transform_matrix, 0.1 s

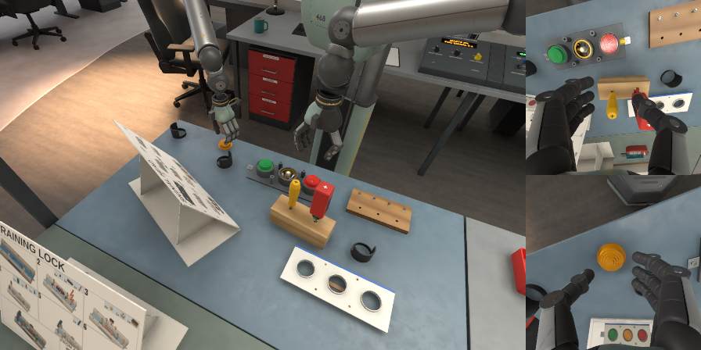R 435 -233 61, 1 0 -100, -5 100 0, 56, tips 0 -38 145, 23 35 147, 0 36 147, -23 35 147. L 442 194 258, 0 -1 -100, -5 100 -1, 57, tips 0 38 145, 23 -36 147, 0 -36 147, -23 -36 147. Base. Camera 965 475 759, -50 -46 -73, -69 72 2
right matrix: -0.999 -0.049 0.005 0.435 -0.049 0.999 0.005 -0.233 -0.005 0.004 -1.000 0.061; gripper: 0.056; thumb: 0.000 -0.038 0.145; index: 0.023 0.035 0.147; middle: 0.000 0.036 0.147; ring: -0.023 0.035 0.147
left matrix: -0.999 -0.052 0.002 0.442 -0.052 0.999 -0.013 0.194 -0.001 -0.013 -1.000 0.258; gripper: 0.057; thumb: 0.000 0.038 0.145; index: 0.023 -0.036 0.147; middle: 0.000 -0.036 0.147; ring: -0.023 -0.036 0.147
base: 0.000 0.000 0.000

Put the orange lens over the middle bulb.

right matrix: -0.999 -0.049 0.005 0.435 -0.049 0.999 0.006 -0.233 -0.006 0.005 -1.000 0.062; index: 0.023 0.036 0.147; ring: -0.023 0.036 0.147
left matrix: -0.999 -0.053 -0.002 0.444 -0.053 0.999 -0.006 0.237 0.002 -0.006 -1.000 0.291; gripper: 0.056; thumb: 0.000 0.037 0.145; index: 0.023 -0.037 0.147; middle: 0.000 -0.037 0.147; ring: -0.023 -0.037 0.147
